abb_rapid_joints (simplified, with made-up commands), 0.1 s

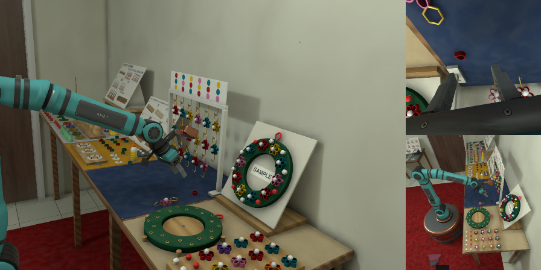R joints 4 -4 116 -5 33 -5, 721 -53 92, 57 -8 -82, -4 99 -13, 56. Base. Camera 91 -1139 601, 54 80 -26, 84 -54 6
MoveAbsJ [3.6,-3.7,115.7,-5.1,33.1,-4.8], v10, fine, tool0;
g_MoveTo 55.7;
Set_base [0.0,0.0,0.0];

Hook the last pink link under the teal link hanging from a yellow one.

MoveAbsJ [5.1,-3.3,113.1,-5.0,46.0,-7.1], v200, fine, tool0;
Set_base [0.2,-0.1,0.0];
